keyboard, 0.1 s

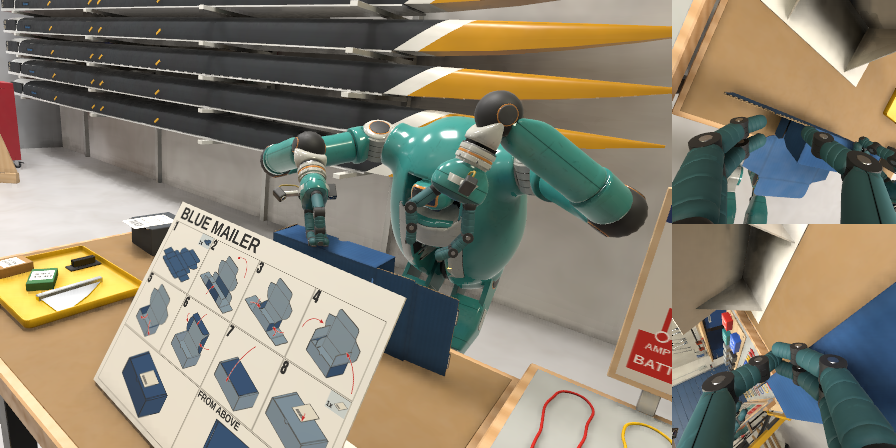R -3 290 815, 18 66 -73, -5 75 67, 0, tips 0 -11 143, 12 -4 142, -12 -3 142. L 178 237 708, -34 94 -6, -92 -32 22, 38, tips 0 28 145, 12 -27 147, -12 -27 147. Base. Camera 465, 3 29 96, 99 -10 0

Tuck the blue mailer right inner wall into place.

L> a4 f2 s4 i1 e5 l4
